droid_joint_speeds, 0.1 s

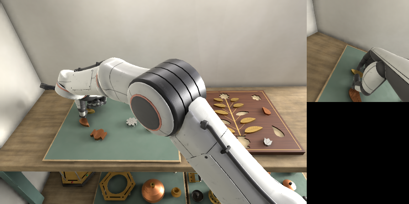R joints -61 48 68 -53 47 76, 522 670 16, -1 21 -98, 100 5 0, 6, tips 24 45 155, 26 82 157, 9 62 101, -14 57 90, -30 56 81. Torso joints 377. Base. Camera -35 213 605, 74 19 -65, 22 -97 -4

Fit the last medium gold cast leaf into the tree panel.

[0.00, -0.03, -0.02, 0.03, 0.04, -0.06, 1.00, 0.001, 0.011, 0.000, -0.001, -0.011, -0.002, 0.000, 0.000, -0.014, 0.000, -0.001, -0.016, 0.004, 0.003, -0.018, 0.000, 0.000, 0.000, 0.00]
